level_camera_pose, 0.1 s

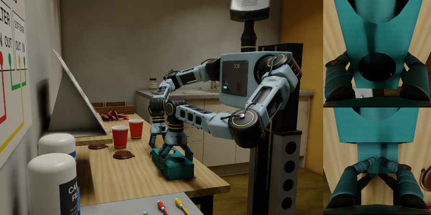R -5 393 1243, 6 98 -19, -96 0 -28, 4, tips 19 -10 131, 19 10 131, -19 10 131, -19 -10 131. L 56 376 1026, 0 100 -1, 96 1 27, 100, tips 18 58 132, 19 -59 132, -19 -59 131, -19 58 132. Base. Camera 415, 0 15 99, 100 -1 0
R499598561506598481404500472004t500500500i500500500m500500500r500500500 L514594506500600499596501527100t500500500i500500500m500500500r500500500 B500500500

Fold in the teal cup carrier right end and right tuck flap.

R499598558502600497404501473005i500501500r500501500 L514595507500600500596501527085t500472503i500548499m500548499r500454499
